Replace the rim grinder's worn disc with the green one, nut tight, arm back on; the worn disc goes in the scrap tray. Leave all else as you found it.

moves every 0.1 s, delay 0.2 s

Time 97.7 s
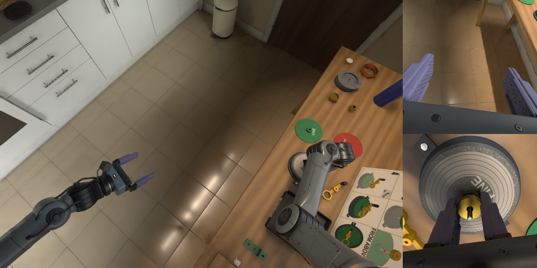C568 R623720301500600500455500589030e565646243 L445678293566550556566496425094e366605197

R500500500500446500500
R500500500500446500500
R500500500500446500500
R500500500500446500500
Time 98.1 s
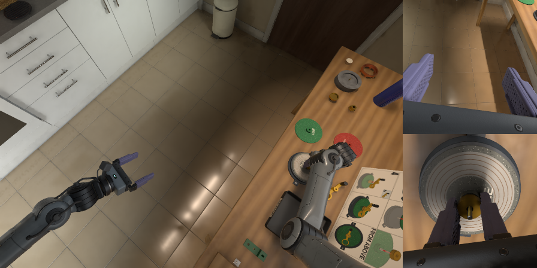C568 R623720301500600500404500526030e568648234 L445678293566550556566496425094e366605197

R500500500500446500500
R500500500500446500500
R500500500500446500500
R500500500500446500500
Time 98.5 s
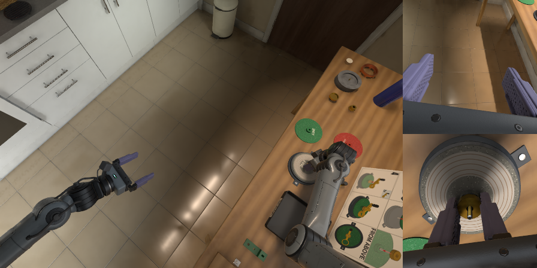C568 R623720301500600500416500446030e570649229 L445678293566550556566496425094e366605197

R500500500500446500500
R500500500500446500500
R500500500500446500500e509499499
R500500500500446500500
